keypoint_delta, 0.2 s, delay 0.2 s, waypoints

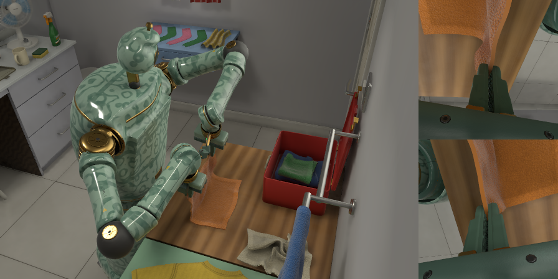R -102 899 876, -3 96 28, 92 14 -36, 3. L -28 883 1063, -4 97 26, -91 -14 39, 3. Base. Camera 1026, -2 61 79, 100 4 0

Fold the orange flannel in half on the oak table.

R532533485481493508471495512 L532532486480495506472497510 B500500500
